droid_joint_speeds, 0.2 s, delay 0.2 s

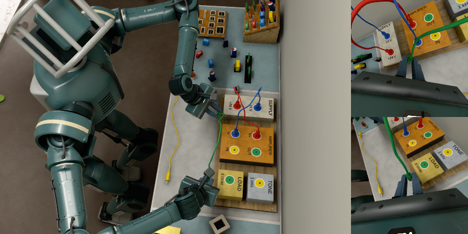R joints 85 72 -92 106 -61 51 -51, 468 -231 918, 23 66 -72, 95 -31 2, 14. L joints 97 19 -99 111 -122 87 62, 482 24 929, 58 6 -81, -44 -82 -37, 14. Torso joints 335. Base. Camera 482 -697 2070, -11 51 -85, 99 12 -5

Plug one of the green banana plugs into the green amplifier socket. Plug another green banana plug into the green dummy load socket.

[-0.10, 0.00, 0.06, -0.07, 0.25, -0.09, -0.19, 1.00, -0.17, -0.40, 0.04, -0.51, -0.40, -0.02, 0.61, 1.00, 0.000, 0.000, 0.000, 0.00]
